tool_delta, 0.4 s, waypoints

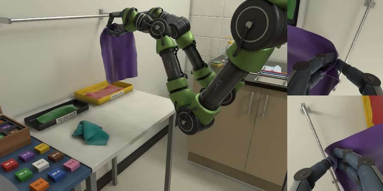R -35 108 1189, -79 31 54, 12 93 -35, 0, tips 0 -4 146, 12 4 147, -12 4 147. L -138 108 1038, -78 31 54, -38 -93 -1, 0, tips 0 6 143, 12 -6 146, -12 -7 145. Base. Camera 549, 1 37 93, 100 -2 0

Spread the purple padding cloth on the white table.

R500500500500500500500t500531477i500475485m500474484 L500500500t500475484i500523488m500521489 B500500500
